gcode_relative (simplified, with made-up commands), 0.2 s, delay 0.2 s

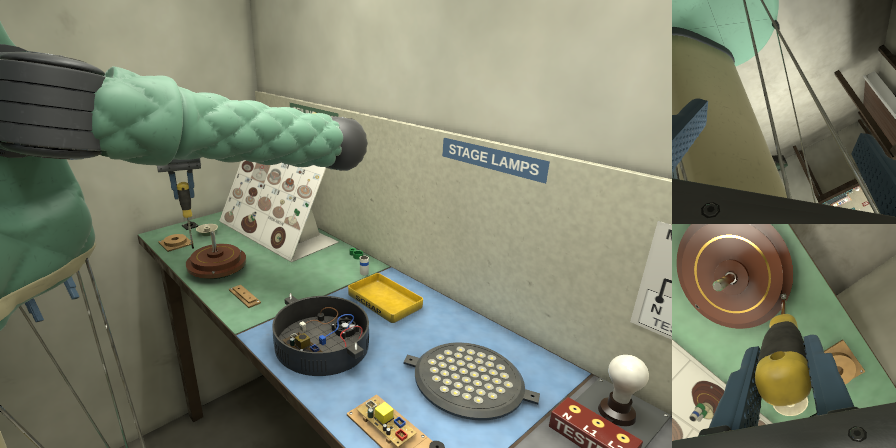R 570 104 224, -1 0 -100, -70 72 0, 31. L 244 278 -8, -16 -65 -74, 51 -70 50, 110. Base. Camera -295 -895 679, 79 46 -41, 50 -87 -2

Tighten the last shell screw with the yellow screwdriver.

T1 G91 G1 X0.5 Y0.0 Z-0.4 A0.0 B0.0 C23.8 S21.8
